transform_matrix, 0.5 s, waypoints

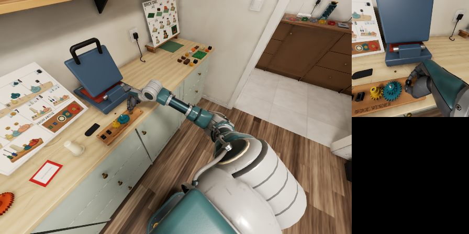R 612 -159 67, 14 54 -83, 97 -24 1, 6, tips 16 31 124, 15 61 125, 7 45 65, -10 42 58, -21 41 53. Base. Camera 109 -53 574, 45 -40 -80, -66 -75 0
matrix: 0.199 0.970 0.140 0.612 0.807 -0.243 0.538 -0.159 0.556 0.006 -0.831 0.067; gripper: 0.006; thumb: 0.016 0.031 0.124; index: 0.015 0.061 0.125; middle: 0.007 0.045 0.065; ring: -0.010 0.042 0.058; little: -0.021 0.041 0.053
base: 0.000 0.000 0.000

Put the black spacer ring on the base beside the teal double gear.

matrix: 0.195 0.970 0.145 0.614 0.804 -0.243 0.542 -0.160 0.561 0.011 -0.828 0.064; gripper: 0.000; thumb: 0.016 0.036 0.123; index: 0.016 0.056 0.124
base: 0.000 0.001 -0.001
